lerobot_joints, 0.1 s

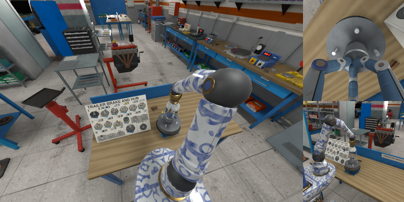R joints 52 18 38 121 -16 46 -20, 406 -122 1008, -1 0 -100, 96 27 -1, 2, tips 0 -13 142, 6 3 141, -6 3 141. Torso joints 590. Base. Head -15 46. Camera 13 130 1616, 68 -18 -71, -26 -97 0
{"j1.pos": 52.2, "j2.pos": 18.4, "j3.pos": 37.8, "j4.pos": 121.0, "j5.pos": -16.0, "j6.pos": 46.2, "j7.pos": -19.8, "grip.pos": 1, "thumb_x.pos": 0.0, "thumb_y.pos": -13.4, "thumb_z.pos": 142.3, "index_x.pos": 6.4, "index_y.pos": 3.2, "index_z.pos": 140.8, "middle_x.pos": -6.0, "middle_y.pos": 2.9, "middle_z.pos": 140.9, "t1.pos": 590.1, "forward.pos": 0.0, "left.pos": 0.0, "turn_left.pos": 0.0, "pan.pos": -14.9, "tilt.pos": 45.8}

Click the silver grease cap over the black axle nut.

{"j1.pos": 52.8, "j2.pos": 17.5, "j3.pos": 38.4, "j4.pos": 121.2, "j5.pos": -14.8, "j6.pos": 45.9, "j7.pos": -20.9, "grip.pos": 11, "thumb_x.pos": 0.0, "thumb_y.pos": -28.4, "thumb_z.pos": 146.3, "index_x.pos": 21.4, "index_y.pos": 12.2, "index_z.pos": 145.8, "middle_x.pos": -21.0, "middle_y.pos": 11.9, "middle_z.pos": 145.9, "t1.pos": 589.3, "forward.pos": 0.2, "left.pos": 0.0, "turn_left.pos": 0.0, "pan.pos": -14.8, "tilt.pos": 45.8}
